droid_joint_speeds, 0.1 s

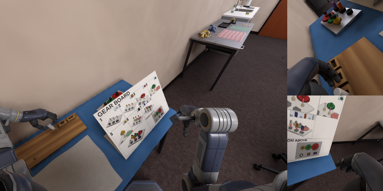R joints -9 18 6 135 -4 -116 0, 387 -181 1010, 0 0 -100, 100 0 0, 96, tips 15 -12 123, 21 106 124, 4 106 125, -13 107 122, -28 104 102. L joints 68 53 -25 52 58 -100 -82, 430 545 905, -2 -3 -100, -75 67 0, 33, tips 15 -23 124, 24 -71 125, 6 -71 125, -10 -40 66, -21 -39 60. Torso joints 614. Base. Head 0 46. Camera 114 2 1477, 70 0 -72, 0 -100 0

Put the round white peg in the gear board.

[0.00, 0.00, 0.00, 0.00, 0.00, 0.00, 0.00, 0.00, 0.000, 0.000, 0.000, 0.000, 0.000, 0.000, 0.000, 0.000, 0.000, 0.000, 0.000, 0.000, 0.000, 0.000, 0.000, -0.01, -0.01, 0.00, -0.05, -0.01, 0.04, -0.03, 0.64, 0.000, 0.000, 0.000, 0.000, 0.000, 0.000, 0.000, 0.011, 0.003, 0.000, 0.000, 0.000, 0.000, 0.000, 0.000, 0.000, 0.000, 0.000, 0.00, 0.00, 0.00]
